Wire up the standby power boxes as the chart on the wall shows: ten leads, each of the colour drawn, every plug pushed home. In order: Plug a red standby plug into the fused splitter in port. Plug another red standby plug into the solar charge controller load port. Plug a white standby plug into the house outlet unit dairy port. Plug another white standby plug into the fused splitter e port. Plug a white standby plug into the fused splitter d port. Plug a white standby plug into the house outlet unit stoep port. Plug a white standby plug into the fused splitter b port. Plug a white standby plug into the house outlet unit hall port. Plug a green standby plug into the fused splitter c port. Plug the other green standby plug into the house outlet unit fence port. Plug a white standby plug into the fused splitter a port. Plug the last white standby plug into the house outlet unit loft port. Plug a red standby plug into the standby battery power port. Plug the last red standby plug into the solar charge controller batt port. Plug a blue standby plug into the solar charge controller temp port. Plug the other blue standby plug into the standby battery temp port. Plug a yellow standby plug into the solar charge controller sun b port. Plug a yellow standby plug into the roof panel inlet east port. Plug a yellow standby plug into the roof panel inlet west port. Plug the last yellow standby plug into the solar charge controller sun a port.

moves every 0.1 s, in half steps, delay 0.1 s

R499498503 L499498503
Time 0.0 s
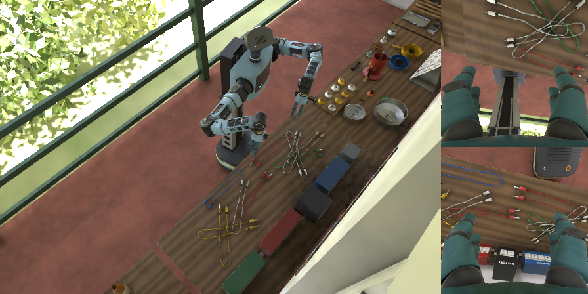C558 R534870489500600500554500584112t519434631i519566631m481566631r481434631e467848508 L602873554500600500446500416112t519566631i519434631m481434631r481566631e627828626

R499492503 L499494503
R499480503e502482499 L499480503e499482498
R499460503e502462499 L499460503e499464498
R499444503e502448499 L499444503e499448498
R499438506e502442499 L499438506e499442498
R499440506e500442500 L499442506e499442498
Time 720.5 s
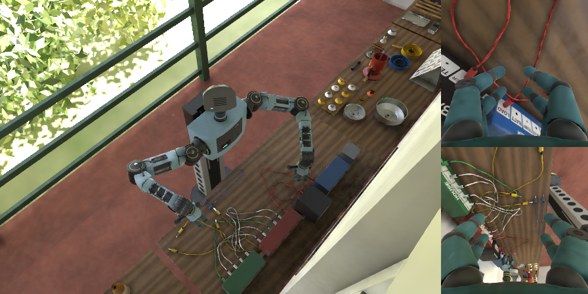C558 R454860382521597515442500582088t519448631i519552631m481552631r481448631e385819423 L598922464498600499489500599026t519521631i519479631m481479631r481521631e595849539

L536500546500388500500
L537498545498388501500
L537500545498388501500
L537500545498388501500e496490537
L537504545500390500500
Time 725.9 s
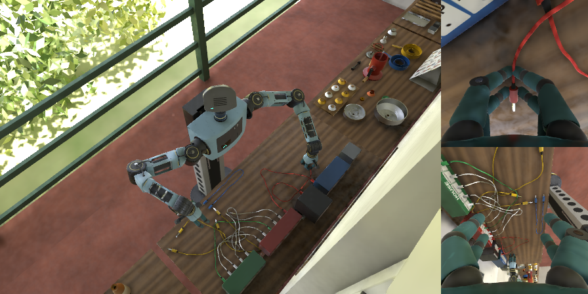C558 R455860382521597515442500582088t519448631i519552631m481552631r481448631e385819423 L617935488502600495404500472000t519502632i519492633m481487630r481511630e591852556

L451458542503572501500e491462544
L451472542504594502500
L455482540504606502500
L460488537504610502500
L461490536504610499500
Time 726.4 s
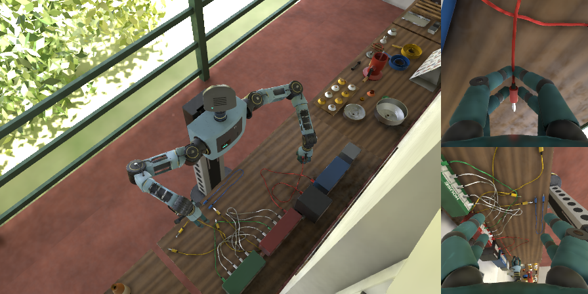C558 R454860383521597515442500582088t519448631i519552631m481552631r481448631e385819423 L608928496500600496403501526000t519502632i519492633m481487630r481511630e589845565

L460490534504610499500
L461490531503610498500
L467488520502610499500
L477488506502610499500
L496492486502610499500
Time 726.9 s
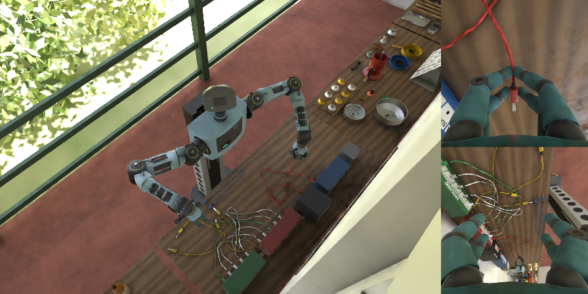C558 R454860383521597515442500582088t519448631i519552631m481552631r481448631e385819422 L601926501499600499443501582000t519502632i519492633m481487630r481511630e587842571

L510496472502610499500
L521500464501610497500
L526500461501610497500e518512462
L531504460499610496500e518508459
L534508458499606496500
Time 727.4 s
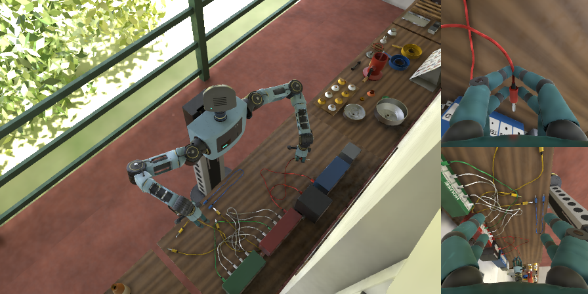C558 R455860382521597515442500582088t519448631i519552631m481552631r481448631e385819422 L603926495500600500525500597000t519502632i519492633m481487630r481511630e589844567

L544516447498590497500
L552524438498570497500
L552530441499544498500
L548530449
L535526462
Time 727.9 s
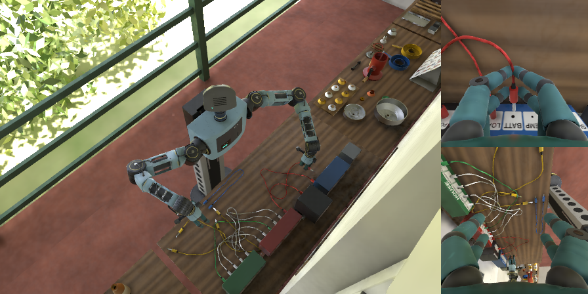C558 R455860382521597515442500582088t519448631i519552631m481552631r481448631e385819423 L613930484501600499570500571000t519502632i519492633m481487630r481511630e593848555

L523518477
L512510489
hold
hold
hold
L498500501
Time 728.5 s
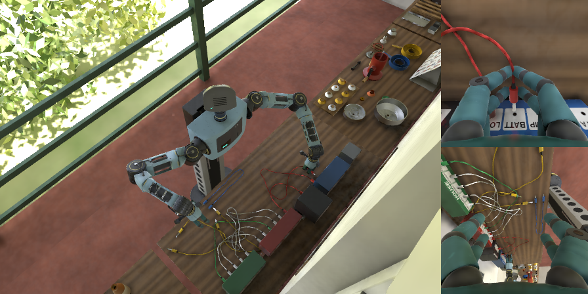C558 R454860383521597515442500582088t519448631i519552631m481552631r481448631e385819423 L617933480501600499572500570000t519502632i519492633m481487630r481511630e593851548

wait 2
L504502499496500498500
L509502496494500494500
L511502495
L508502494497500495500
L508500494
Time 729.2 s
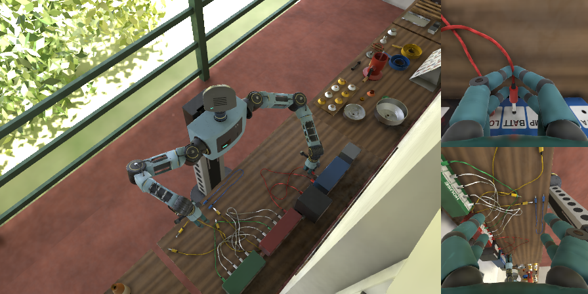C558 R454860383521597515442500582088t519448631i519552631m481552631r481448631e385819423 L618934479503600496572500570000t519502632i519492633m481487630r481511630e593851548

L507500493
L511498491
L511498488
L512498489
L512498489
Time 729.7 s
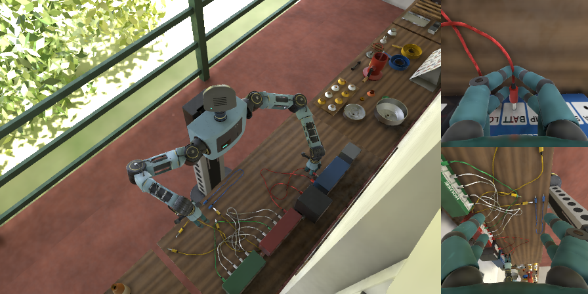C558 R454860383521597515442500582088t519448631i519552631m481552631r481448631e385819423 L620934477504600496572500570000t519502632i519492633m481487630r481511630e593851546

L511498488
L514498486
L516498484
L516500484
L516498484
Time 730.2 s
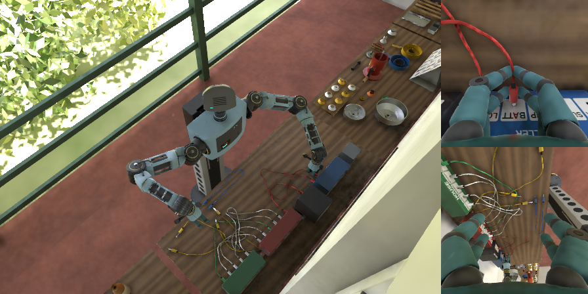C558 R454860383521597515442500582088t519448631i519552631m481552631r481448631e385819422 L622934475504600497572500570000t519502632i519492633m481487630r481511630e594852543

L519500482
L523500480
L523500480
hold
L512500489
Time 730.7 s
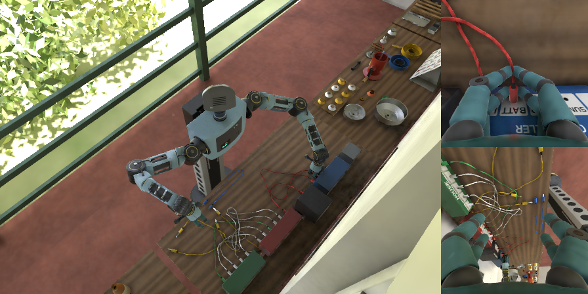C558 R454860383521597515442500582088t519448631i519552631m481552631r481448631e385819422 L624934473504600497572500570000t519502632i519492633m481487630r481511630e594853540

hold
hold
hold
R488516493500506500500t500505500i500494500m500493500r500506500 L507500496t500478486i500533477m500528484r500472483
R471532488499516503500t500511500i500488500m500487500r500512500 L500500500t500494495i500518489m500515493r500486493
R454548482498542504500t500511500i500488500m500487500r500512500 Lt500525502i500484500m500486502r500516502
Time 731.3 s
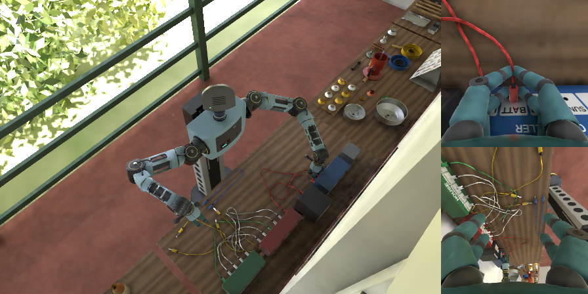C558 R453861383522597514443500582082t519451631i519549631m481549631r481451631e385819423 L624934473504600497572499570000t519502631i519492633m481487630r481511630e594853540

R444554482497566507500t500511500i500488500m500488500r500512500 L500498500t500544501i500459499m500464501r500538501
R441554484497588509500t500511500i500488500m500488500r500512500 L499486503t500541501i500453499m500460500r500542500
R443550490498600511500t500512500i500488500m500488500r500512500 L494472509t500528498i500467498m500472499r500529499
R444548492499608513500t500512500i500488500m500488500r500512500 L477450516t500512498i500486498m500476498r500513498
R444548489501610512500t500513500i500488500m500488500r500512500 L463432527498502501500i500494499m500476497
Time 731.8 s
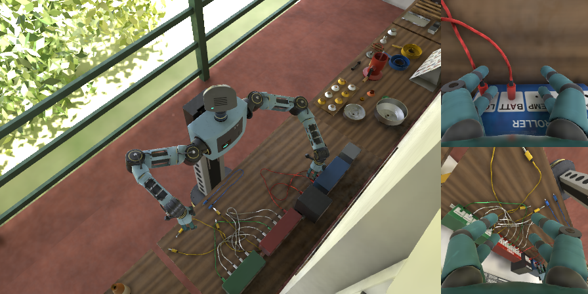C558 R443872379520598502492499600045t519470631i519531631m481530631r481469631e381815435 L625931474505600496571499570081t519549632i519452632m481462632r481550632e594852542

R447548485502610511500t500503499i500495499m500495499r500505499 L447418550498510501500i500495499m500476496r500501500e496454580
R448546484503610512500t500511496i500484495m500484495r500517495 L440414576497522499500i500498500m500490498
R451544487505610511500t500504499i500496499m500496499r500504499 L443404591496544498500i500500501m500503500
R452544489507610510500t500511498i500486496m500486496r500515496 L449396597493564497500i500501501m500507502
R452544489508610509500t500496502i500504502m500504502r500497502 L457386597491580497500i500501500
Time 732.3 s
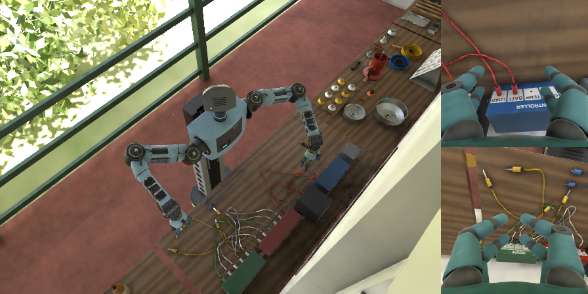C558 R433881376511599493558499581018t519483629i519517629m481516629r481484629e382808439 L616917483505600493578500562089t519552632i519447631m481441630r481552631e592843559

R451546487510610508500t500504499i500492498m500492498r500509498 L463382595488590496500m500504501
R451548485511610505500t500495502i500506503m500507503r500493503 L464380594487594499500m500502500
R449548486511610505500t500497501r500494502 L466380593487596499500
R449546486511610502500 L466380593487596502500
R449546486510612501500 L466380593488596503500e424478570
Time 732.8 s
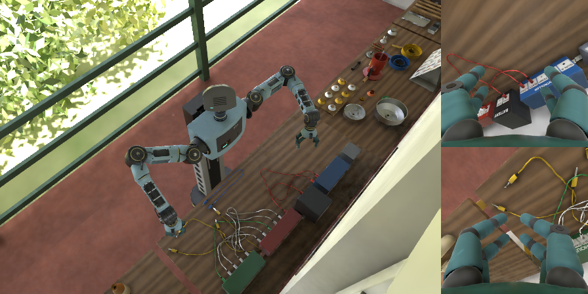C558 R422891373501600497600499509020t519481631i519517631m481517631r481483631e385804434 L608891504500598482600500500088t519552631i519448631m481448631r481552631e579831582

R444550485511612498500 L465380591487590506500
R440556482511608498500 L466382590490580507500
R434560481508588497500 L469394579493558507500
R434560481506564498500 L474412568496538505500
R446550484502536499500 L479434551498520504500
